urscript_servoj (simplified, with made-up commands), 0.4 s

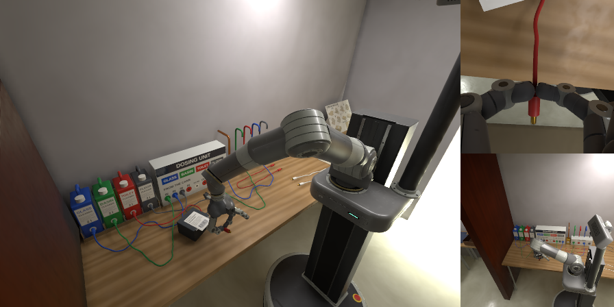R joints -5 57 -51 108 41 62 79, 467 -271 112, -7 8 -99, -99 -11 6, 0, tips 0 -16 158, 30 114 166, 0 8 160, -30 113 166. Torso joints 861. Base. Camera 816 269 841, -51 -71 -48, -81 59 -1
servoj([-0.0882, 0.9938, -0.8925, 1.8908, 0.7192, 1.0898, 1.3825])
rq_move(254)
set_thumb([0.000, -0.016, 0.158])
set_index([0.030, 0.114, 0.166])
set_middle([0.000, 0.008, 0.160])
set_ring([-0.030, 0.113, 0.166])
set_torso([0.861])
set_base([0.000, 0.000, 0.0000])

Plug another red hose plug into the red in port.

servoj([-0.0294, 0.8829, -0.8787, 1.9705, 0.6032, 1.0022, 1.0098])
rq_move(255)
set_thumb([0.000, -0.009, 0.154])
set_index([0.030, 0.118, 0.163])
set_middle([0.000, -0.003, 0.153])
set_ring([-0.030, 0.112, 0.167])
set_base([0.000, 0.000, -0.0002])
